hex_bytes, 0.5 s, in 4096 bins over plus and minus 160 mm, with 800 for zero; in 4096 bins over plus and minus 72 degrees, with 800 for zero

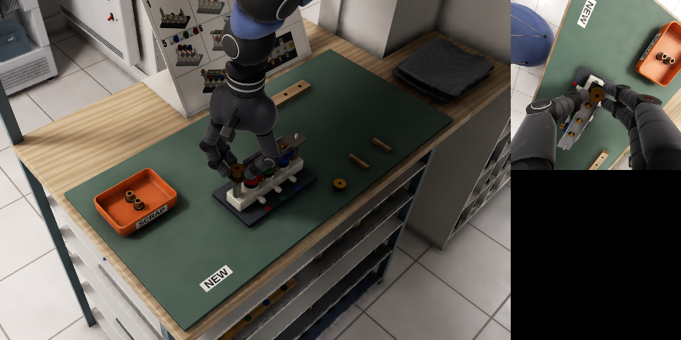R -6 659 643, -4 100 1, -93 -4 37, 21, tips 0 -23 176, 15 20 178, -15 20 178. Base. Camera 785, 3 72 69, 100 -4 0

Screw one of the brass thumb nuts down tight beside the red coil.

7F88077957FA7F4781D0D80081380180080F7FF800800800800800800
